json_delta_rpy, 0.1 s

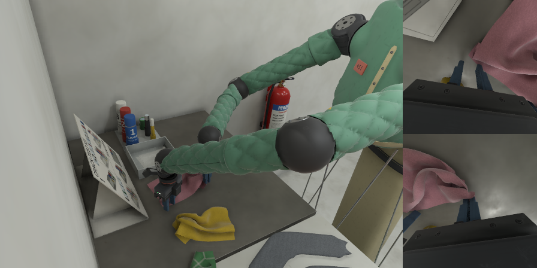R 706 -33 46, 0 0 -100, -94 -34 0, 3. L 867 56 23, 0 0 -100, -66 -75 0, 29. Base. Camera 915 818 838, -17 -82 -55, -98 18 3

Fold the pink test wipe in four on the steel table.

{"right": {"grip": 0.02}, "left": {"position": {"x": -0.1, "y": -0.6, "z": -0.3}}}
